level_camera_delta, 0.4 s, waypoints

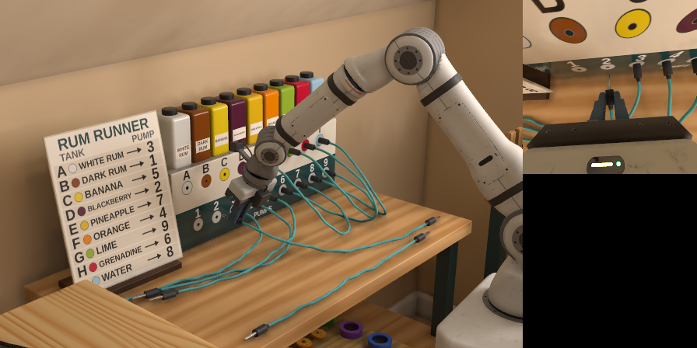R -60 723 1704, -36 87 33, 67 0 74, 14. Base. Camera 799, 0 34 94, 100 1 0

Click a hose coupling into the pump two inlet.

R495510505500501500486
